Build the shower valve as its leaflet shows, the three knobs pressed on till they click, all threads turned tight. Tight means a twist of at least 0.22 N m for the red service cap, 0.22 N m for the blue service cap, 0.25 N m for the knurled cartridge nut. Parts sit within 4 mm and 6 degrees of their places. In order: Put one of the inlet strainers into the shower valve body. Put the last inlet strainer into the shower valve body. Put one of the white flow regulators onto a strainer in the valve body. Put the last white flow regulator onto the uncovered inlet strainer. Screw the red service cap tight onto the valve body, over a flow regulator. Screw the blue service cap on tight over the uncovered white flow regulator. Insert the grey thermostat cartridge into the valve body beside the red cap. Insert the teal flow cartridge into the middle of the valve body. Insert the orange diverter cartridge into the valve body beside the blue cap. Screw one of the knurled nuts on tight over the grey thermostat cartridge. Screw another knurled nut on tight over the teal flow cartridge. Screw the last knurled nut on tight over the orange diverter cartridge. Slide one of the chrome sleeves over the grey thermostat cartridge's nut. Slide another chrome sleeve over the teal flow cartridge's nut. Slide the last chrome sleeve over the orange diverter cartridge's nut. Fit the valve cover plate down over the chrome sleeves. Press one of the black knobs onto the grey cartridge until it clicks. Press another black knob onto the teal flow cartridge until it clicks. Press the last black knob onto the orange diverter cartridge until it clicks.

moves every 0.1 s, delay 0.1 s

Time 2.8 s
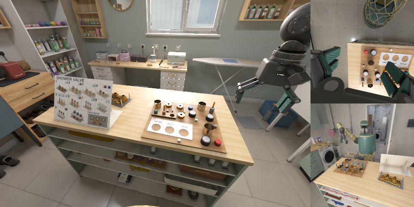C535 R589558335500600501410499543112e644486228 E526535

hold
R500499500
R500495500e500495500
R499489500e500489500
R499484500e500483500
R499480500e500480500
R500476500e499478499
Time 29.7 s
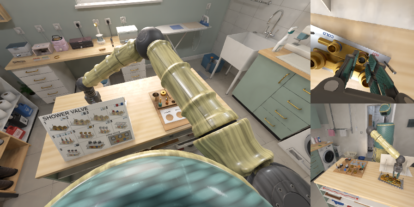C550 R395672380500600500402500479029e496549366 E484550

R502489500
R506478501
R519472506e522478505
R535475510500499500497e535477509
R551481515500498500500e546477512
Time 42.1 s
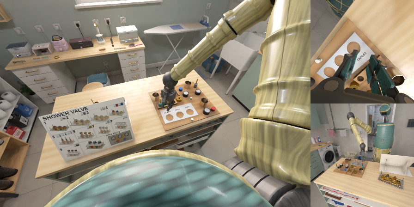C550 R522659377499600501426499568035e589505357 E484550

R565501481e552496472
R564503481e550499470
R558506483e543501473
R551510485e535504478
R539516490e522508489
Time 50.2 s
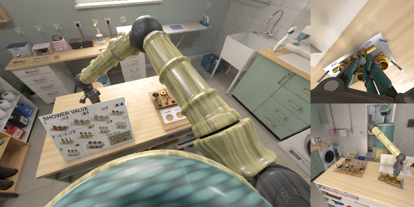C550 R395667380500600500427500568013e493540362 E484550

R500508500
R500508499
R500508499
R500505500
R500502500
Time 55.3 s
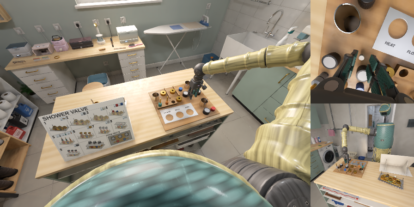C550 R574670418500600500407500463034e640544344 E484550

hold
hold
hold
R498499499
hold
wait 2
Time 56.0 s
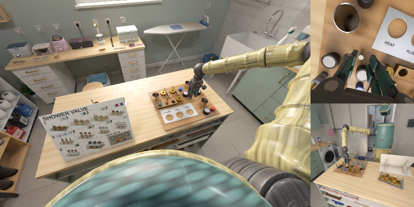C550 R573670418500600500407500463034e640544344 E484550

R500509501
R501517502
R500520502500499500500
R500515501
R500508499e500507502
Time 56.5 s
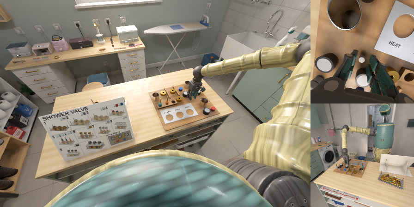C550 R573677419500600500407500462034e638546347 E484550

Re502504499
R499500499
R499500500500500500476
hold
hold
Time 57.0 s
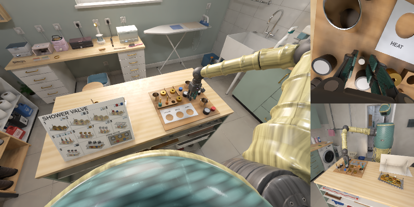C550 R573678419500600500407500462026e638547348 E484550

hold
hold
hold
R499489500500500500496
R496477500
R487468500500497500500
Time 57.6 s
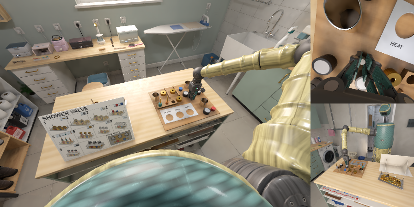C550 R573677419500600500407500462013e638547347 E484550

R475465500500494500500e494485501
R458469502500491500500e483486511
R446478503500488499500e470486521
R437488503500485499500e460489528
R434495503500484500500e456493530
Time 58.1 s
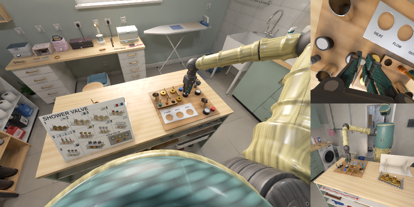C550 R557661420500600501413500451014e631539350 E484550

R433498503500484501500e453496530
R433499503500484501500e452498528
R433499504500484501500e451501526
R433499503500484501500e451502524
R433499503500484501500e450504522
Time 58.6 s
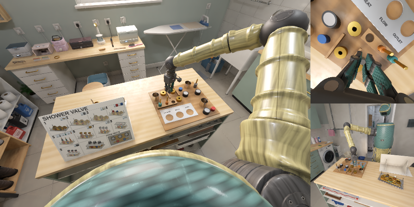C550 R521660421500600500431500427013e606536365 E484550

R433499501501485501500e449506520
R433500498501484500500e449506517
R434500494500484500500e450505514
R434500488500483501500e451506512
R435499483500483501500e452504509
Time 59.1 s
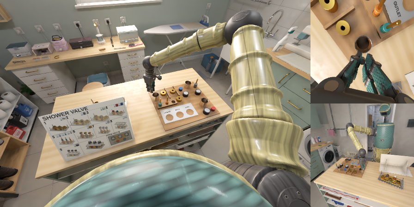C550 R485660419501600500456500410013e578539375 E484550

R437499478501484501500e452504507
R438499474501484501500e455502504
R440500469500484500500e454505503
R443500466500484500500e456504501
R444500465500484501500e456503499
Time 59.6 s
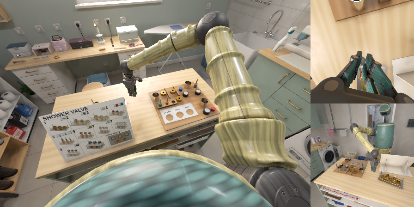C550 R452660406500600500485500401013e552541378 E484550

R446501465500485501500e456505498
R450502468500486500500e458507497
R456505472500488500500e463508496
R464507477500490501500e469508496
R473509482500492501500e475509497
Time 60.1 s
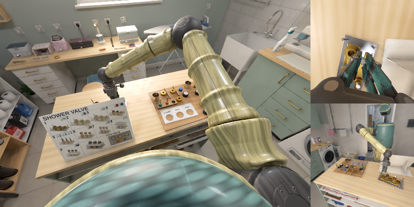C550 R425661388500600500512500401013e529544376 E484550

R483511489500495500500e485511499
R492512495500497500500e492510500
R497507499e496505500
R499502499e500501500
Re500500500
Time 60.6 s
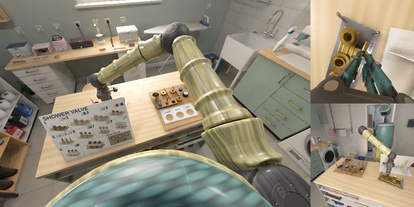C550 R416666382500600500521500402013e521549375 E484550

hold
hold
hold
hold
hold
R501500500
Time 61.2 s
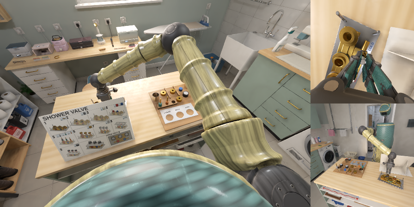C550 R416666382500600500521500402013e521549375 E484550

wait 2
R500500500
hold
R500501500
R499505501
R499509501
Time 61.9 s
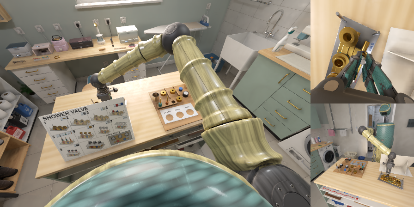C550 R416667383500600500521500402013e521549375 E484550

R499511501
R500511500
hold
R500502500
hold
